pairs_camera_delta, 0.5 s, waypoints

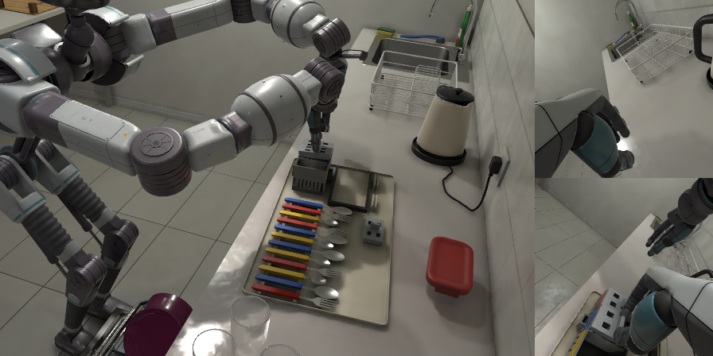R 144 -103 1370, -1 88 48, 28 -45 85, 8, tips 22 38 153, 23 77 155, 9 55 79. L 215 -267 1540, -7 83 56, -26 52 -81, 25, tips 21 -36 153, 30 -81 155, 5 -81 155. Base. Camera 1699, 7 -83 -56

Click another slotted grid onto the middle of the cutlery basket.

R: position x=-1 y=+2 z=+4 rotation rx=+2.6 ry=-0.1 rz=+0.4 grip=-8 thumb thumb_x=+2 thumb_y=+13 thumb_z=-4 index index_x=+2 index_y=-13 index_z=-4 middle middle_x=+0 middle_y=+0 middle_z=+0 | L: position x=+0 y=+0 z=+0 grip=+1 thumb thumb_x=+0 thumb_y=+0 thumb_z=+0 index index_x=+0 index_y=+0 index_z=+0 middle middle_x=+0 middle_y=+0 middle_z=+0 | base forward=+0 left=+0 turn_left=+0.0
